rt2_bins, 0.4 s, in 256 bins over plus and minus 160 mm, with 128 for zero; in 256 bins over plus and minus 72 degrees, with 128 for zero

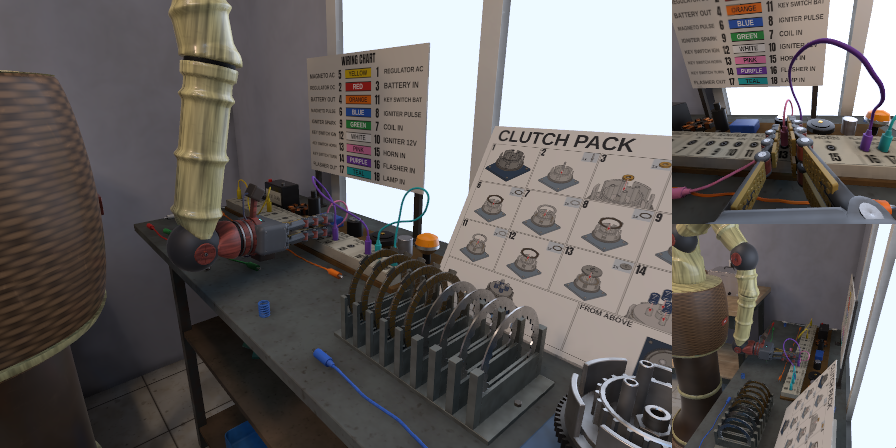R 586 -55 67, 99 8 -10, 8 -100 1, 11. Camera 104 -704 330, 59 74 -31, 77 -63 -3

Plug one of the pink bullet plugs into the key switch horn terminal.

0 128 128 124 128 128 128 254
